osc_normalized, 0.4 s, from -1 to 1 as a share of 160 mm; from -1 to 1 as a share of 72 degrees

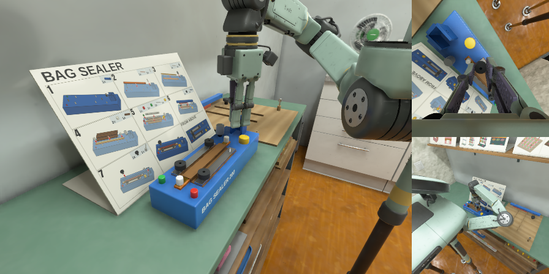R 494 29 148, -1 0 -100, -78 63 0, 22. Base. Camera 323 460 323, 46 -77 -45, -86 -51 0

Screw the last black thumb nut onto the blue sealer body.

[0.015, 0.119, -0.215, 0.001, -0.005, 0.119, 1.00, 0.000, 0.000, 0.000]
